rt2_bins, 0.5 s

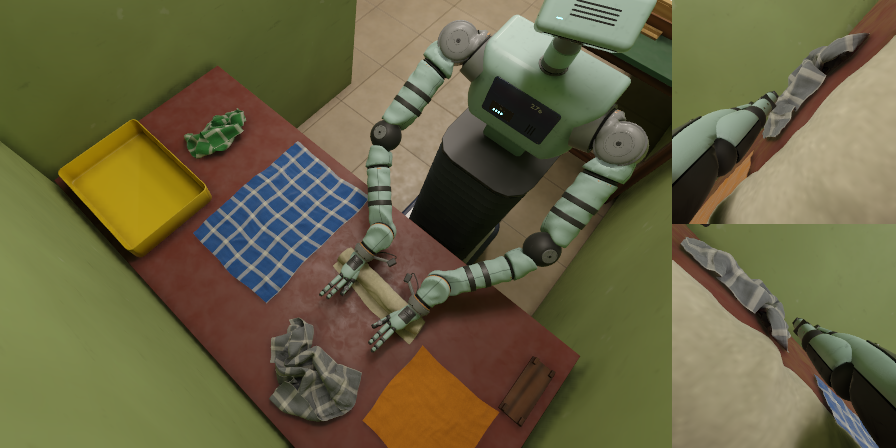R 676 -80 7, 46 -3 -89, 88 -7 46, 24, tips 42 88 63, 23 121 81, 3 129 86. L 689 109 8, 46 -3 -89, -88 6 -46, 25, tips 46 -87 63, 23 -121 82, 3 -129 85. Base. Camera 927 111 1178, -30 -27 -91, -68 73 1

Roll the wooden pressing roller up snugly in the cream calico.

0 93 130 133 128 128 128 178 130 127 128 128 128 128 128 128 128 93 130 134 128 128 128 178 129 128 128 128 128 128 128 128 128 128 128 128
